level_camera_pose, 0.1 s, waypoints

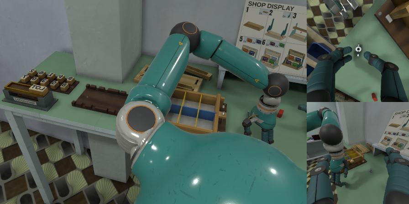R 504 443 595, -71 7 70, 70 1 72, 126, tips 0 -75 146, 12 74 147, -12 74 147. L 379 639 587, 1 100 -4, -44 4 90, 28, tips 0 23 145, 12 -22 147, -12 -22 147. Base. Camera 691, 3 63 78, 100 -5 0
R626611399429507570570501572126t500500500i500500500m500500500 L595660397501600496456504590028t500500500i500500500m500500500 B500500500

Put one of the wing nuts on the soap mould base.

L595663398501600496456504590028
